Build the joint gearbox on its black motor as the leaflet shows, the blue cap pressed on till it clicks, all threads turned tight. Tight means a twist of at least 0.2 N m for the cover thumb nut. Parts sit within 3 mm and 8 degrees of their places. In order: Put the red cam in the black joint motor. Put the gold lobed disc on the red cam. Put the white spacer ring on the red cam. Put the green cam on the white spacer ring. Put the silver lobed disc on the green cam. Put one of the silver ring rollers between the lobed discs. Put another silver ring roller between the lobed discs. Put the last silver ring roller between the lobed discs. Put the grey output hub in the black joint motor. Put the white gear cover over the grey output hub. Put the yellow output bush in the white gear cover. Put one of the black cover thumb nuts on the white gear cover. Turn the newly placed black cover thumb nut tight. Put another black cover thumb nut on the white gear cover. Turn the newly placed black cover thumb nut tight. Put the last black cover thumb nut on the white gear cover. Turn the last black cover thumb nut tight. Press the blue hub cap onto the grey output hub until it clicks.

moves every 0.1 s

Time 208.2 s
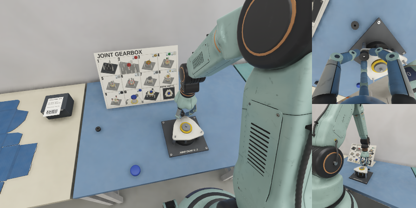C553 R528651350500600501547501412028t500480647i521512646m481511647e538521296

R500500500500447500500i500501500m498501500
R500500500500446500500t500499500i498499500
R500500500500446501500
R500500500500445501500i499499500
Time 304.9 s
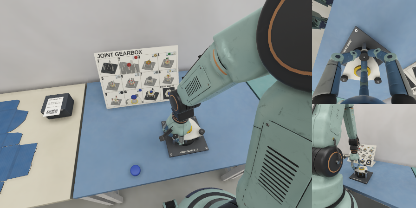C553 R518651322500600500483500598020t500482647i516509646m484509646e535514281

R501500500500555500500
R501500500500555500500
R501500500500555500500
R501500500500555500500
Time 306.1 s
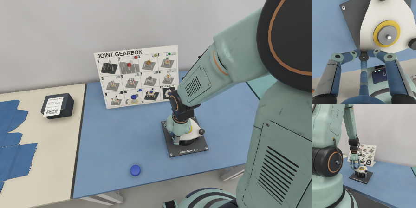C553 R518651322499600501575501434020t500482647i515509646m484509646e535514281

R500500499500532499500
R501500499500511499500
Rt500509496i491495496m510493496
Rt500511495i490495495m511492494
Rt500508496i492496496m509494496
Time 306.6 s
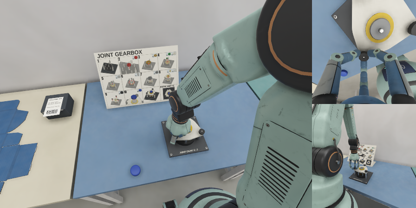C553 R518651322500600501561501421020t500482647i515509646m484509647e535514281

R500500500t500503499i497499499m503498499
R500500500500499500500t500499500i501501500m499501500
Rt500497500i503502500m497502500
R500500500500496500500t500496500i504502500m496502500
R500500500500477500500
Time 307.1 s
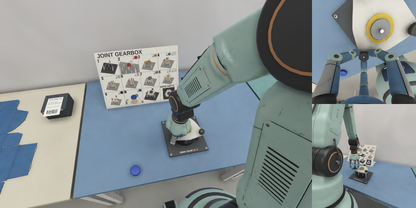C553 R518651322500600501564501423026t500479647i518511646m481511647e535514281

R500500500500457500500t500497500i501501500m498501500
R500500500500448500500i501500501
R500500500499445500500
R500500500499445500500
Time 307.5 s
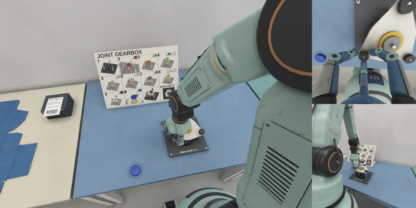C553 R518651322500600500599500485031t500476647i520512647m479511647e535514281

R500500500500446501500i501500500
R500500500500445501500
R501500500500445500500
R500500500500446500500
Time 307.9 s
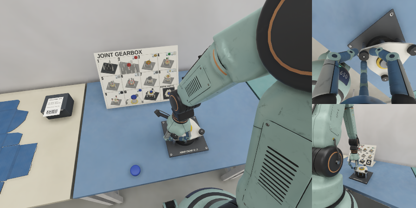C553 R518651322500600500578500563032t500476647i521511647m479511647e535514281

R500500500500446501500
R500500500500446501500
R500500500500445500500
R500500500500445500500
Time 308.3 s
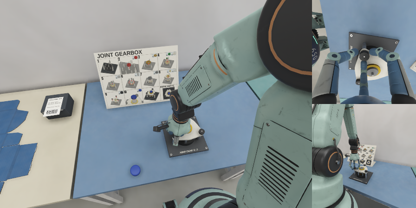C553 R518651322499600500508500600032t500476647i521512647m479511647e535514281

R500500500500444500500
R500500501500446500500
R500500500500446500500
R500500500500445500500
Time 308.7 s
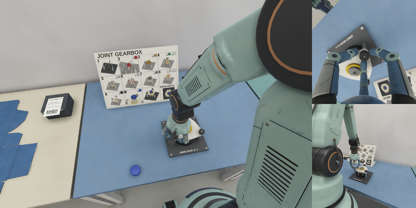C553 R518651322500600500432500573032t500476647i521512647m479511647e535514282

R500500500500445500500
R500500500500445500500
R500500500500445500500
R500500500500446500500
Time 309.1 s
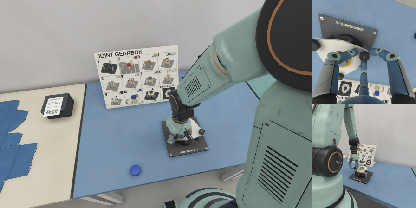C553 R518651322500600500400500499032t500476647i521512647m479511647e535514282

R500500500500445500500
R500500500500446500500
R500500500500446500500
R500500500500445500500
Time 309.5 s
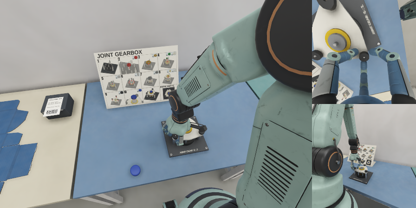C553 R518651322501600500433500426032t500476647i521512647m479511647e535514282

R500500500500446500500
R500500500500445500500
R500500500500449500500t500506500i495498500m505498500
R500500500500468501500
